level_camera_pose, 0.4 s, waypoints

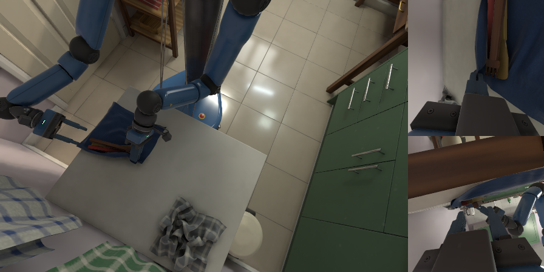R -409 698 207, 89 36 -29, 34 -7 94, 47. L -197 693 130, -32 71 -63, 32 71 63, 3. Base. Camera 1521, 8 95 30, 100 -8 0
R398674302589536471534493594047 L451673282468571437532571563003 B500500500

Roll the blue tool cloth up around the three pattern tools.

R407674296586547479524500597047 L451673282468571437532571563000
